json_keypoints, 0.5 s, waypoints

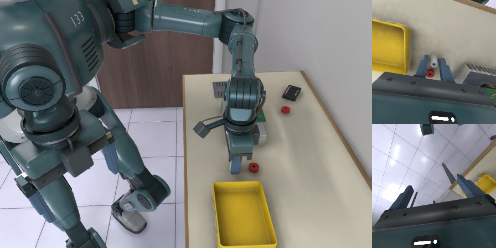R 391 -144 946, 0 0 -100, 0 100 0, 110. L 475 178 786, 0 0 -100, -68 73 0, 28. Base. Camera 710 -232 1325, -52 54 -66, 74 67 -3
{"right": {"points": [390.6, -144.7, 1065.9, 390.6, -209.2, 945.7, 390.6, -79.2, 946.1]}, "left": {"points": [475.0, 178.5, 906.1, 459.0, 195.6, 786.0, 491.7, 160.7, 786.2]}, "base": [0.0, 0.0, 0.000]}

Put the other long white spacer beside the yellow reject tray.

{"left": {"points": [470.8, 189.4, 980.1, 454.7, 206.5, 860.0, 487.5, 171.6, 860.2]}}
